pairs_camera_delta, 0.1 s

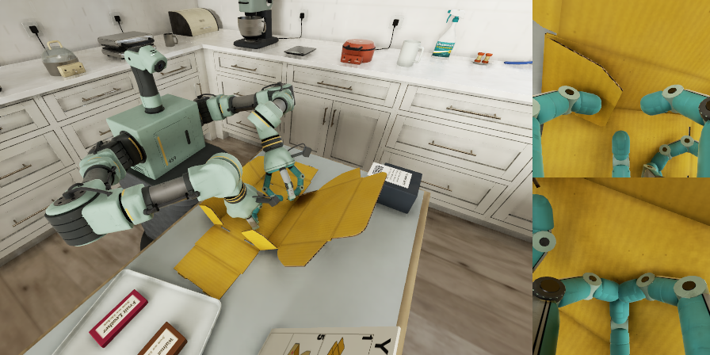R -37 111 706, 25 49 83, -63 74 -25, 0, tips 0 -10 132, 6 1 130, -6 2 130. L 69 61 694, 31 95 7, 9 5 -100, 41, tips 0 28 132, 25 -15 133, -24 -14 133. Base. Camera 555, -1 -76 -64

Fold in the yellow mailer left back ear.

R: position x=+1 y=+9 z=+10 rotation rx=+1.3 ry=-1.1 rz=+0.7 thumb thumb_x=+0 thumb_y=+3 thumb_z=+0 index index_x=+1 index_y=+0 index_z=+0 middle middle_x=+0 middle_y=-1 middle_z=+0 | L: position x=+12 y=+18 z=-5 rotation rx=+3.1 ry=-2.0 rz=-8.5 grip=-1 thumb thumb_x=+0 thumb_y=+1 thumb_z=-1 index index_x=-1 index_y=+1 index_z=+0 middle middle_x=+0 middle_y=+0 middle_z=+0 | base forward=+0 left=+0 turn_left=+0.0
